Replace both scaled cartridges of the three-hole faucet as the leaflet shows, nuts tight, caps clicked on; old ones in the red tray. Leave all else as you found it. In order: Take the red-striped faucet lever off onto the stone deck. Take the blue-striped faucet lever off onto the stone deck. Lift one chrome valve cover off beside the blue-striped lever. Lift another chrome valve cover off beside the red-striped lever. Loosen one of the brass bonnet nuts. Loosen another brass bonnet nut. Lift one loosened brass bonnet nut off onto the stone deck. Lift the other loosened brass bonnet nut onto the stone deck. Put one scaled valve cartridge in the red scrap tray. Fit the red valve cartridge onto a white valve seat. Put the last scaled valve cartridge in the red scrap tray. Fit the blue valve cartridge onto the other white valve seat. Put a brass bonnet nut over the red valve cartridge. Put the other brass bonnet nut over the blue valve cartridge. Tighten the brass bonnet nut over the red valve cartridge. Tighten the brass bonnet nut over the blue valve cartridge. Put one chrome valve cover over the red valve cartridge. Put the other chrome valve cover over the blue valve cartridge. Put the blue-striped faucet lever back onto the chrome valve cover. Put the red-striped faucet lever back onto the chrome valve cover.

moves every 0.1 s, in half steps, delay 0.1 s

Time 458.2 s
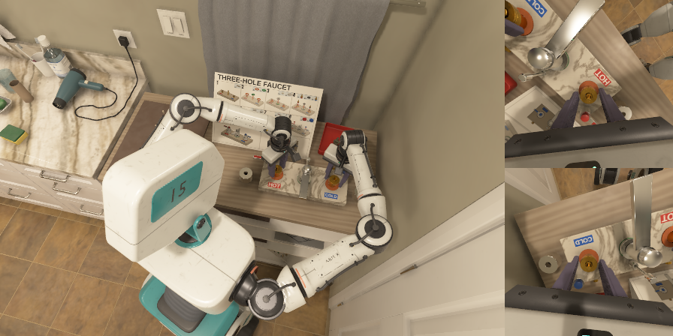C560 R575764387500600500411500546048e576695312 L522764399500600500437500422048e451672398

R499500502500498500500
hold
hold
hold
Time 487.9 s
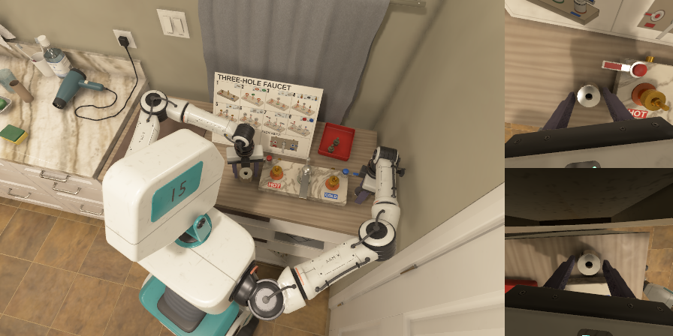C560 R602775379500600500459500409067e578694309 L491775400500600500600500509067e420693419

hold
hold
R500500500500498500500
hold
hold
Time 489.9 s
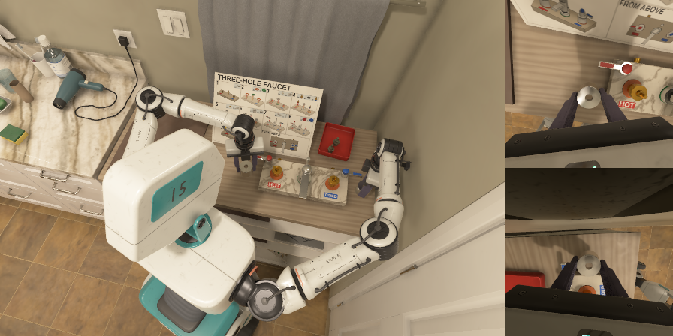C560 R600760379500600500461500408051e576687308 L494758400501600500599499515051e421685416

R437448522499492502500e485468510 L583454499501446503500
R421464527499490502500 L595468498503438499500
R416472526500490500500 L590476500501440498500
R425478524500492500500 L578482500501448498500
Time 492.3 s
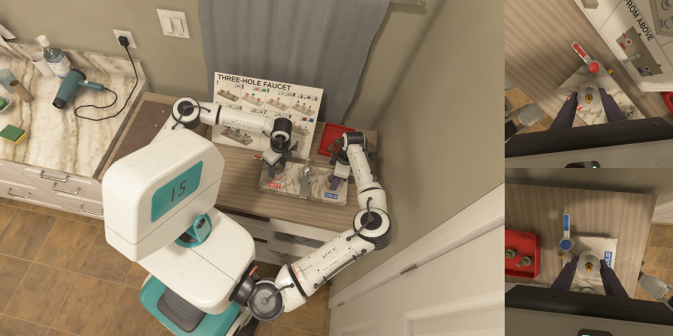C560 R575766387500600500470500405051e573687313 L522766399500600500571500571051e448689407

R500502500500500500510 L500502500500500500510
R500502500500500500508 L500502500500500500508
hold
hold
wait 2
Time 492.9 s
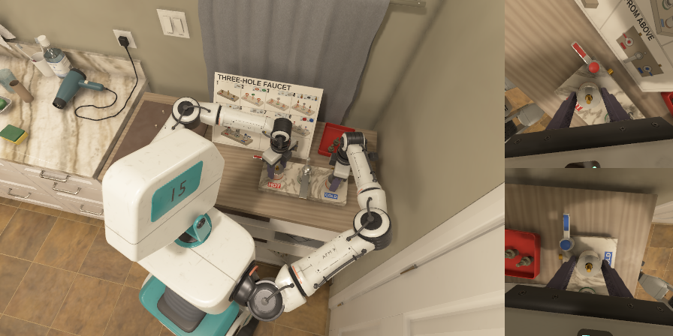C560 R575767387500600500470500405059e573687313 L522766399500600500571500571059e448689407

R500490500 L500490500
R500476500 L500474500
R499452502 L499446502500498500500
R500426500e489464496 L498418503
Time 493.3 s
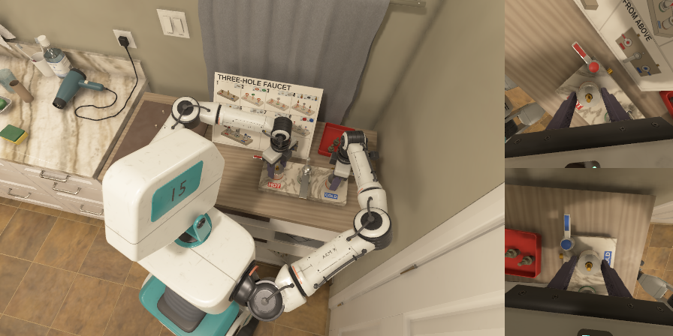C560 R575763387500600500470500405059e573685313 L522762399500600500571500571059e447686407

R515428513500492500500 L490424517500484500500
R540458534500482500500 L477464545500458500500
R553498548500478500500 L470504561499442502500
R553530548500478500500 L470530561499444502500e473504515
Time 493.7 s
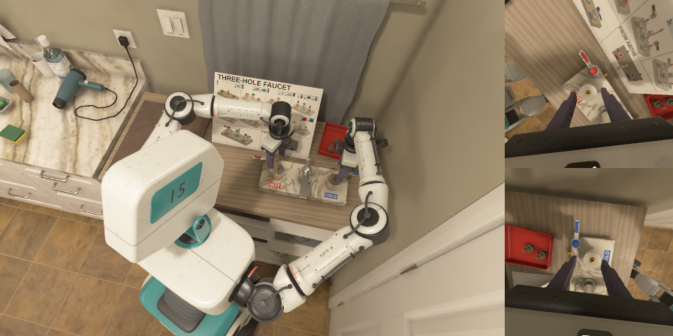C560 R581751392499600500478500402059e568684320 L518750406500600500554500584059e442682408

R539542533501482498500 L478540543500458500500
R521542516 L490540522500478500500
R509530505 L497532505
hold
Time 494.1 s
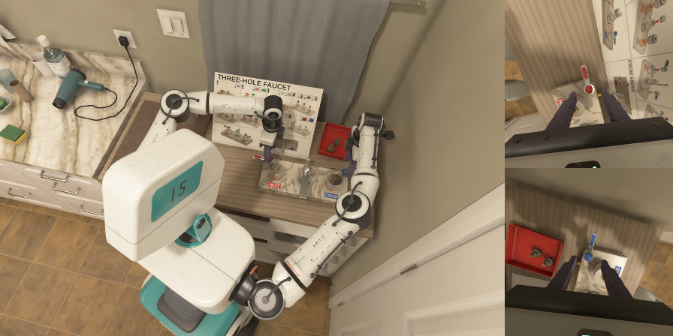C560 R588759398499600500489500401059e565691327 L515759414500600499530501595059e440684410

L500502500
R500500500
hold
hold
R500512500 L500512500
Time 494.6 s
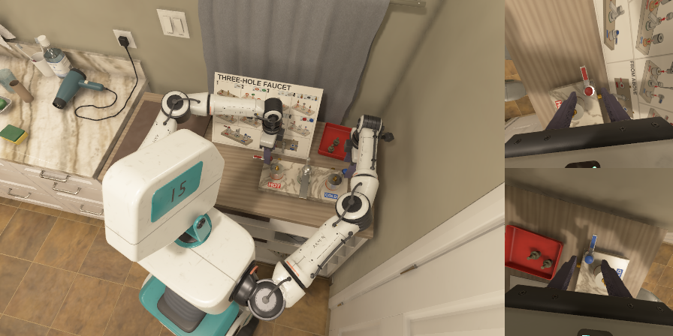C560 R588760398500600500488500401059e565691326 L515760414500600500531501595059e440685410

R500526500 L500524500
R500538500 L500536500
R500542500500498500500 L500542500
R500534500 L498536499
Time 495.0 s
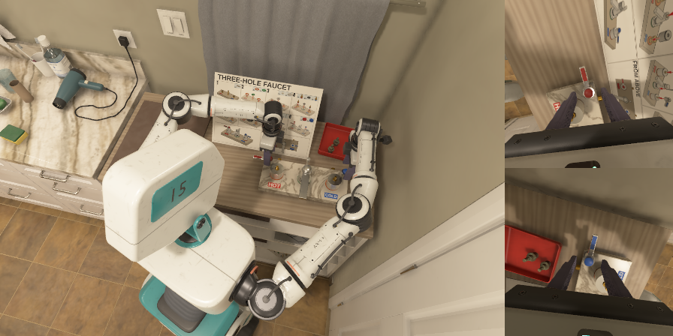C560 R588766398500600500488500401059e566695326 L515766414500600500531501595059e441688411

R500524500 L500524500
R500510500 L500512500
hold
hold
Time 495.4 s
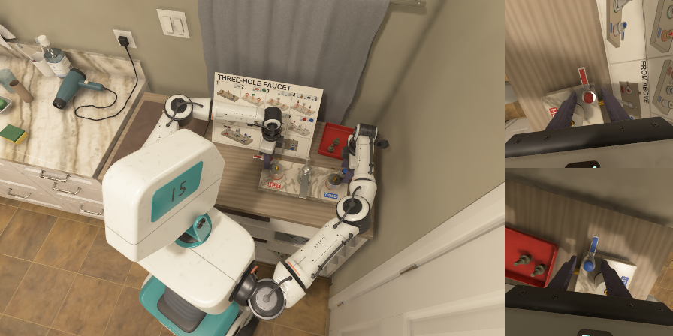C560 R588770398500600500489500401059e566696326 L514770414500600500531500595059e441690411

hold
R500500500500500500460 L500498500500500500460
R500500500498500499460 L500498500500500500460
R500500500498500499460 L500500500500500500460
R500500500500500500500
R500500500500500500460 L500500500500500500460
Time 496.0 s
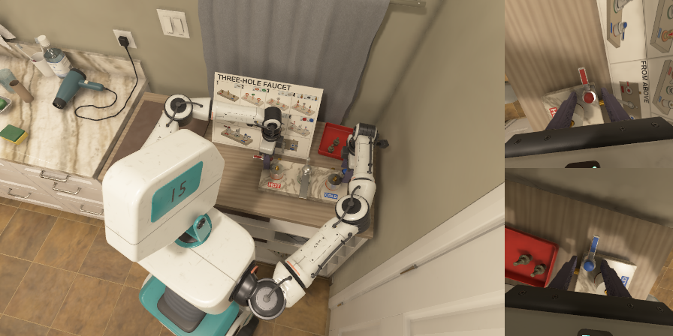C560 R588770398500600500489500401036e566696327 L514770414500600500531500595046e441690411

R500500500500500500471 L500500500500500500465
hold
hold
R500492500 L500492500
R500476500e495480502 L500476500
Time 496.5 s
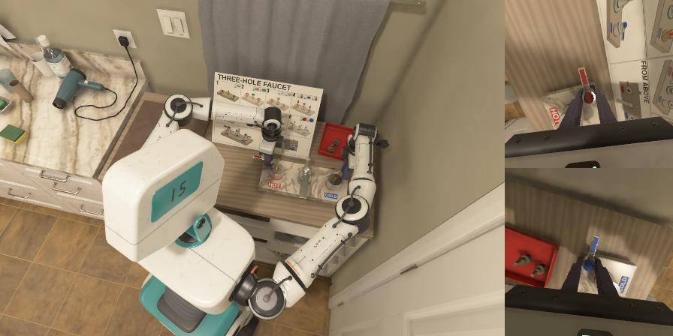C560 R588770398500600500489500401029e566696327 L514770414500600500531500595029e441689411

R497448498 L502450497
R492420493 L505422491
R477422480 L513424473
R452452459 L527452444500498500500
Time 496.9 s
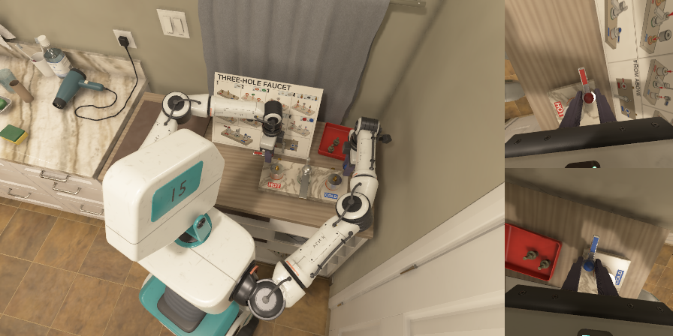C560 R587757397501600500489500401029e566687323 L515757412500600500530500595029e441683409

R443478450 L533480433
R455490458 L528490447
R468496475e510484474 L518494469
R485500489e501490489 L507498488
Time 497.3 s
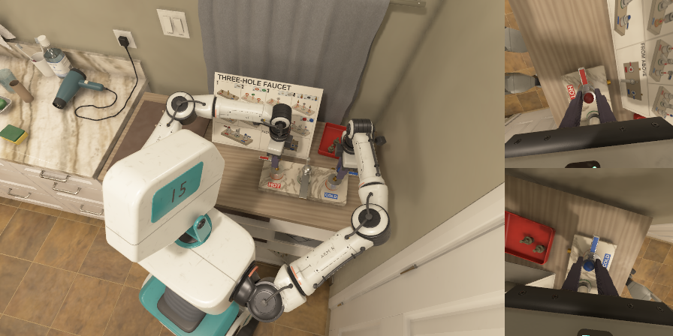C560 R576753388501600500489500401029e572681313 L521753400500600500530500595029e447681405

R497500498499500502500 L502500497
hold
hold
R498506499 L498506499
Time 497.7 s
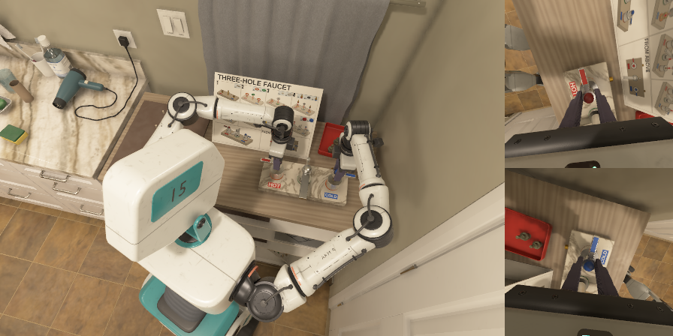C560 R575753388500600500489500401029e572681313 L522753399500600500530500595029e447681405

R498512499 L498512499
R500514500 L500516500
R500516500 L499516502
R501518498 L500516500
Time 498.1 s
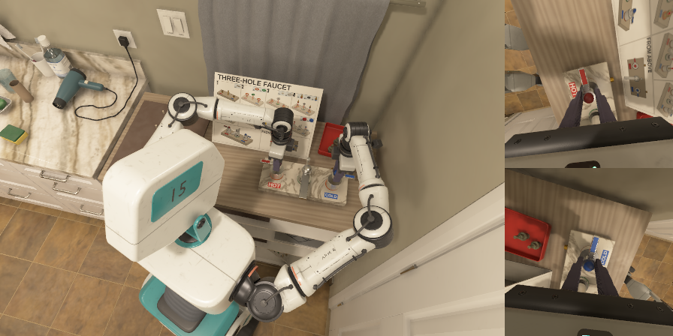C560 R575755388500600500489500401029e572682313 L522755399500600500530500595029e447682406

R501518498 L500516500
R500514500 L500516500
R500512500 L498514499
hold
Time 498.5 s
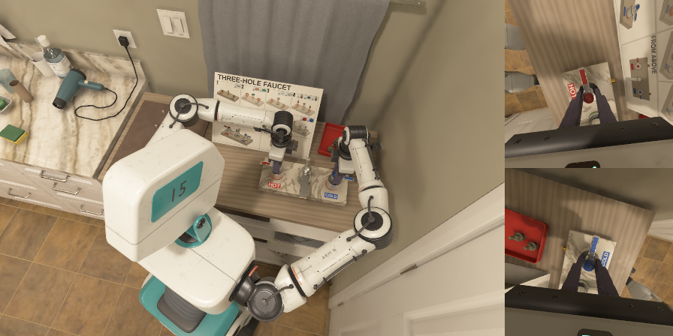C560 R575759387500600500489500401029e573684313 L522759399500600500530500595029e447684406

R500504500
hold
hold
R500506500500500500521 L500506500500500500521
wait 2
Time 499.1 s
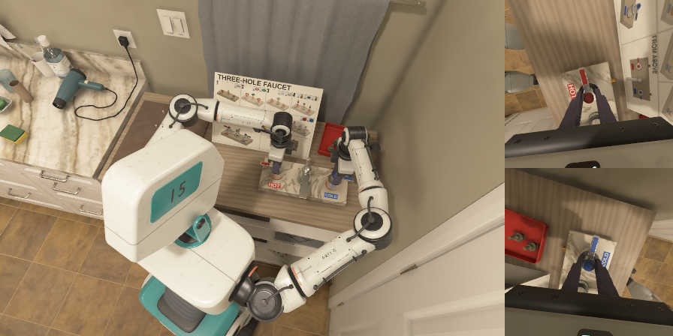C560 R575759387500600500489500401029e573684313 L522759399501600500530500596029e447684406

hold
L500502500
hold
R500490500 L500490500
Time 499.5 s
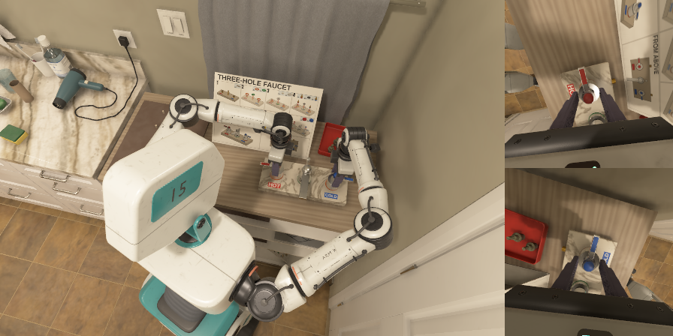C560 R575760387500600500489500401050e573684313 L522760399500600500530500596050e447684406

R500474500 L500474500e499478493
R501448498 L498448499e499470490
R500420496 L497422494e495464488
R501410478 L488412480
